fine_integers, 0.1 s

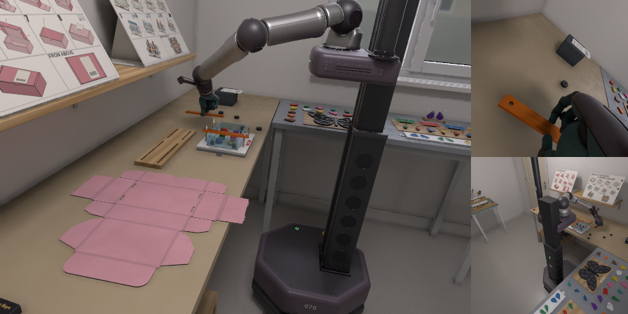R 582 -129 824, 0 0 -100, -3 -100 0, 9, tips 18 30 107, 19 62 108, 6 45 63, -10 42 57, -22 41 51. Base. Camera 188 1274 1294, 15 -90 -42, -98 -20 7
58155,-12947,82426,-31386,526,45,878,1779,2990,10654,1863,6250,10822,640,4486,6274,-1030,4221,5664,-2172,4134,5149,0,0,0

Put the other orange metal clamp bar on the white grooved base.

55378,-10813,84868,-31384,532,90,0,1766,3482,10342,1909,5471,10472,641,4488,6263,-1050,4242,5643,-2102,4048,5221,-2,9,0
